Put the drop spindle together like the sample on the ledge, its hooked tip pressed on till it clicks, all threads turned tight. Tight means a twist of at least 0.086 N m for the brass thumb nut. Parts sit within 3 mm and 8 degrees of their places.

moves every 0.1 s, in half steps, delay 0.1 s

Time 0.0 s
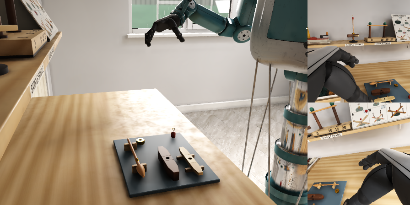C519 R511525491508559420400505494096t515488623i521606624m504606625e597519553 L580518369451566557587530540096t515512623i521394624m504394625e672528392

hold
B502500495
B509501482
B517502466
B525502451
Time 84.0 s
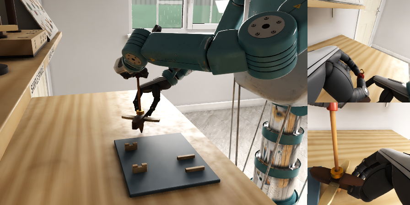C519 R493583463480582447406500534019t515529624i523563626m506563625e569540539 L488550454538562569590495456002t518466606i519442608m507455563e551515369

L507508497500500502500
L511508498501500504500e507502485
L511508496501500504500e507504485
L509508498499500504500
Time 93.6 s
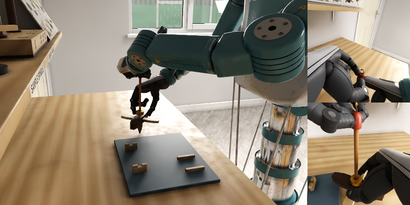C519 R493578452483577439404501528021t516524624i515576626m506544575e566542535 L490550453535563569590499456002t518466606i519442608m507455563e553516366

R510502514i501495500
R512502512i501494500
R513502509i501493499
R507502507i500492499
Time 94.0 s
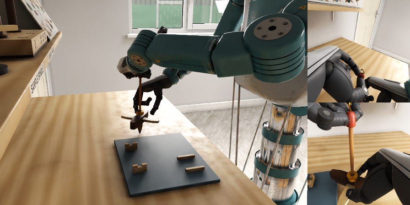C519 R495578455483577439404501528021t516523624i515575626m506544575e568541538 L490550453535563569590499456002t518466606i519442608m507455563e553516366

R475500514
R446500516i500494499e462486507
R455500510i500499500e467488502
R486502497i500502500
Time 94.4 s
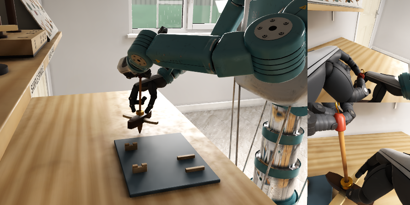C519 R488578457483577438404501527018t516523624i515568625m506544575e565540539 L490550453535563569590499456002t518466606i519442608m507455563e553516366

R502500488i500503501
R503502482t500501500
R497502483
R497500483
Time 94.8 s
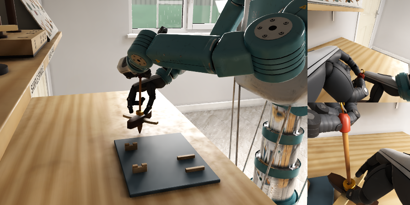C519 R488579454484577438404501527021t514521624i515571626m506544575e563540536 L490550453535563569590499456002t518465606i519442608m507455563e553516366

R515500485
R533500486 Lt502479487
R531500498
R517500509
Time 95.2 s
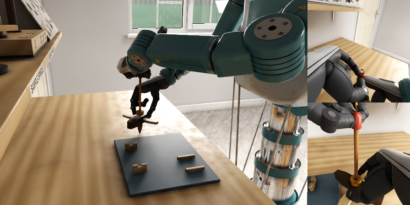C519 R493578452483577439404501528022t515522624i515576626m506544575e566541535 L490550453535563569590499456002t518466606i519442608m507455563e553516366

R510502514i500495499
R512502512i500494499
R513500509i500493498
R507500507
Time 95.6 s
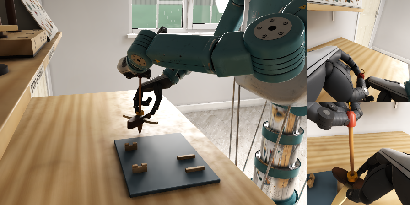C519 R495578455483577439404501528021t515523624i515574626m506544575e568541538 L490550453535563569590499456002t518466606i519442608m507455563e553516366

R475502514i501493499
R446502516e460486507
R455500510i500499500
R486500497i499502501
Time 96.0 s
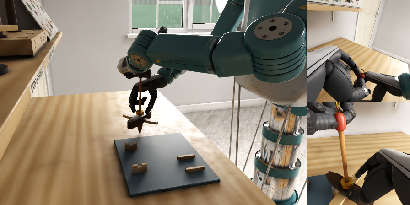C519 R488578457483577438404501527019t515522624i516568625m506544575e563539539 L490550453535563569590499456002t518466606i519442608m507455563e553516366

R502500488i499503501
R501500484
R497500483i500501500
R499500482
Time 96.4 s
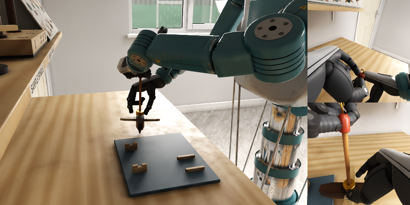C519 R488578454484577438404501527021t514521624i515571626m506544575e563540537 L490550453535563569590499456002t518466606i519442608m507455563e553516366

R516500483t502502500
R533500486
R531502498
R517502509
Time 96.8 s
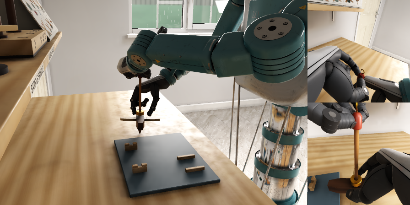C519 R493578452483577439404501528022t515523624i515576626m506544575e566542535 L490550453535563569590499456002t518466606i519442608m507455563e553516366

R510502514i501494499
R510500512
R512500510i501493499
R508502510i500492499
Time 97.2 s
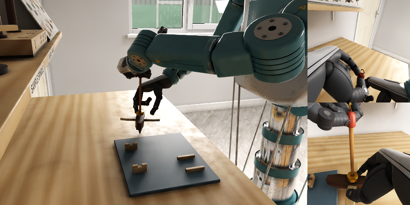C519 R495578455483577439404501528021t515523624i515574626m506544575e568541538 L490550453535563569590499456002t518466606i519442608m507455563e553516366

R475502514
R444500516i500494499e462486505
R455500510i500499500e467488500
R486500497i500502501e489498496
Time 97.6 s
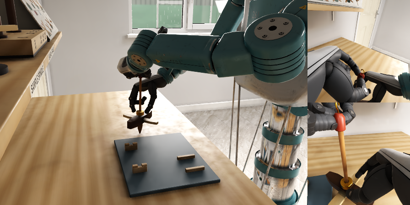C519 R488578457483577438404501527019t515522624i515568625m506544575e563539539 L490550453535563569590499456002t518466606i519442608m507455563e553516366

R502500488i500503501e500504490
R501502482e499506485
R497502481
R497500483t501501500
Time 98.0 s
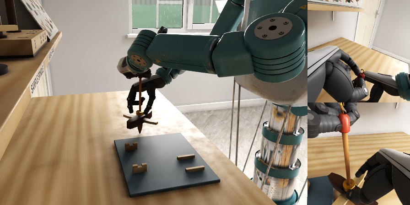C519 R488579454484577438404501527021t514521624i515571626m506544575e563540537 L490550453535563569590499456002t518466606i519442608m507455563e553516366

R504498489
R514498492
R515500497t502502500
Rt501501500
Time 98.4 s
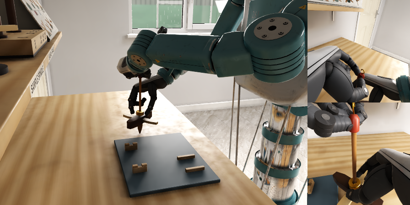C519 R490578452483577438404501527020t515522624i515571626m506544575e564541535 L490550453535563569590499456002t518466606i519442608m507455563e553516366

R500500500
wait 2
R507502493498500502500
R514502490495500505500
R513502498
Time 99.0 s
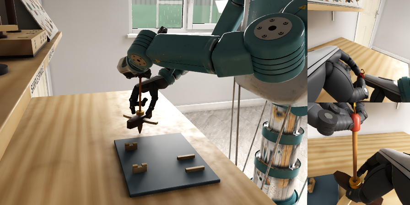C519 R491578452483576438404500527020t516523625i515571626m506544575e566542535 L490550453535563569590499456002t518466606i519442608m507455563e553516366

R509502508
R508504514t499500500i500497499
R510504514i500496499
R512502510i500495499
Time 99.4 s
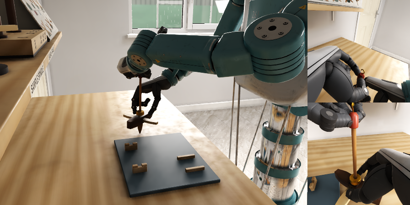C519 R493578453481575437404499528022t515523624i515575626m506544575e568541537 L490550453535563569590499456002t518466606i519442608m507455563e553516366

R508500510i500494499
R477502514
R446502516i500494499
R456500508i500499500
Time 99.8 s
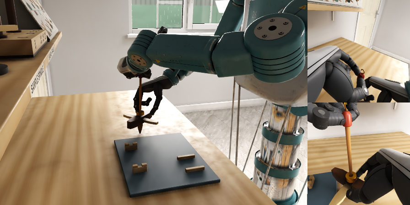C519 R491579456482575437404500527019t515522625i515570625m506544575e566540538 L490550453535563569590499456002t518466606i519442608m507455563e553516366

R486500497i500501501
R500500488i500502501e493500493
R499500482t502504499
R496500481
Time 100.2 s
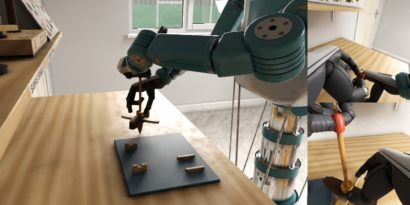C519 R488578455482575437404500527023t513519625i515571626m506544575e564540537 L490550453535563569590499456002t518466606i519442608m507455563e553516366

R497500481t504506500
R515500485t504507500
R533500488t503508500
R531500498t501504500
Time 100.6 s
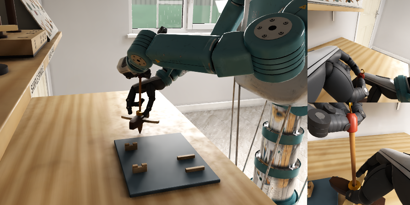C519 R490578452482575437404500527019t516523625i515571626m506544575e566541535 L490550453535563569590499456002t518466606i519442608m507455563e553516366

R517502509t499499500
R510502514t499497500
R510502512i500496499
R513502509
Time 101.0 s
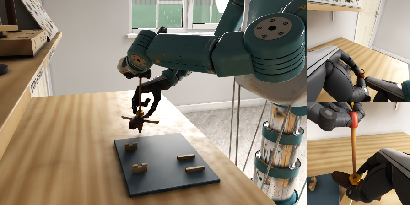C519 R493578453481575437404499528021t516523625i515574626m506544575e568541537 L490550453535563569590499456002t518466606i519442608m507455563e553516366

R507502507i500495499
R475500514
R446500518i500495499
R455500510i500499500
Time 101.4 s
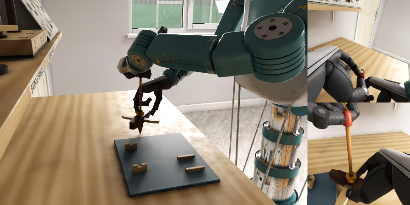C519 R491578456482575437404499527020t516523624i515571625m506544575e566540538 L490550453535563569590499456002t518466606i519442608m507455563e553516366

R487500495i500501500e484498497
R501500486
R499500482t501505499
R496500481
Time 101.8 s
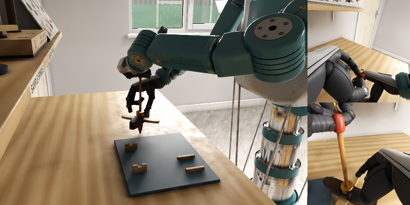C519 R488578455482575437404500527024t514519625i515571625m506544575e564540537 L490550453535563569590499456002t518466606i519442608m507455563e553516366

R497500481t503506499
R515500485t503508499
R533500488 Li504522483
R529500497t501505500
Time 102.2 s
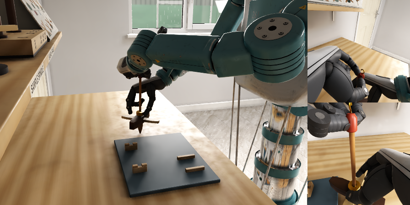C519 R489578452482575437404500527021t515521624i515571625m506544575e564541535 L490550453535563569590499456002t518466606i519442608m507455563e553516366

R515502509t500499500
R510502512t499497501i500498500
R512502512
R512502510i500496500
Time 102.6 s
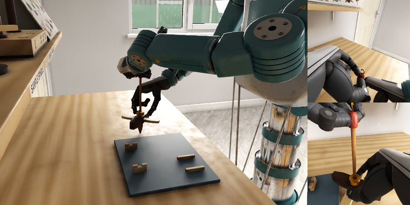C519 R493578453481575437404499528020t516524624i515574626m506544575e568541537 L490550453535563569590499456002t518466606i519442608m507455563e553516366

R506502509
R473500513i500495500
R444500516i500495499e460486505
R456498508i500498500
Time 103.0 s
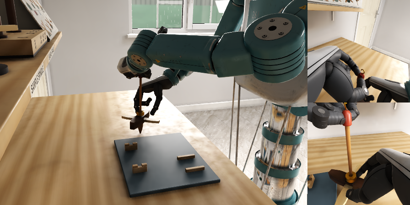C519 R491579456482575437404500527020t515522625i515571626m506544575e565540539 L490550453535563569590499456002t518466606i519442608m507455563e553516366

R487500495i500501500
R500500488
R499500484t502505499
R496500481t503505499
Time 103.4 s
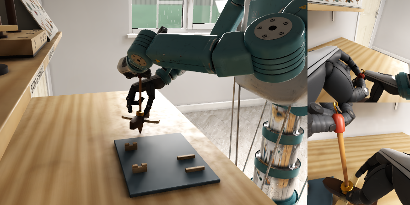C519 R488578455482575437404500527024t513519625i515571626m506544575e564540537 L490550453535563569590499456002t518466606i519442608m507455563e553516366

R497500481t503506499
R516500483t504508499
R533500486
R529500497
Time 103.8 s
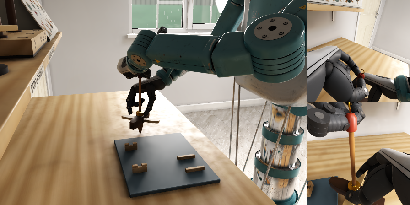C519 R490578452482575437404500527019t516523624i515571626m506544575e566542535 L490550453535563569590499456002t518466606i519442608m507455563e553516366

R515502509t499499501
R510502514t499497501
R510502512i500497499
R512502510t499499500i500496499
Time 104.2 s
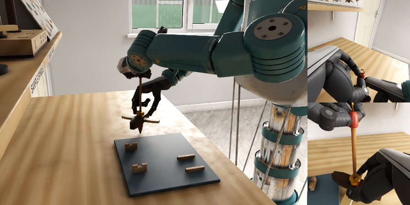C519 R493578453481575437404499528021t516523624i515574626m506544575e568541537 L490550453535563569590499456002t518466606i519442608m507455563e553516366

R506500509i500495499
R473500513e478490510
R444500516i501495500e458486506
R456500508i500499500
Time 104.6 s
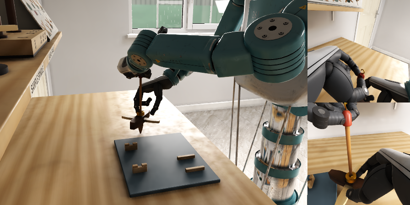C519 R491579456481575437404499527019t515523624i515570625m506544575e565540539 L490550453535563569590499456002t518466606i519442608m507455563e553516366

R487500495i500501500
R500500488
R499500484t502505499
R496500481
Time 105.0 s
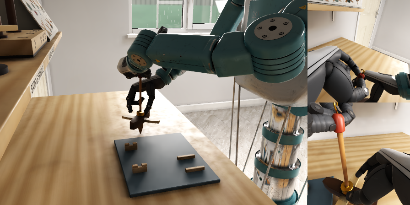C519 R488578455482575437404500527023t513519625i515571625m506544575e564540538 L490550453535563569590499456002t518466606i519442608m507455563e553516366

R497500481t503506499
R514500482t504508500
R531500486
R529500497
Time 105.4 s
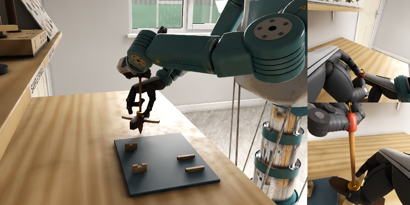C519 R490579452482575437404500527019t516523624i515571625m506544575e566542535 L490550453535563569590499456002t518466606i519442608m507455563e553516366

R517502509t500499500
R510502514t499497500
R510502512
R510500510t499498500i500496500
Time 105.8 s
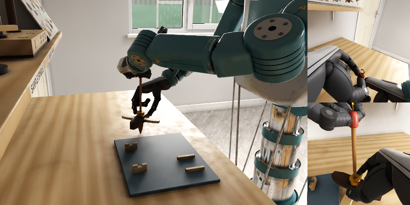C519 R493579453481575437404499528020t516523624i515574625m506544575e568541537 L490550453535563569590499456002t518466606i519442608m507455563e553516366

R509500508
R492500511i500495500
R475500514
R478498510
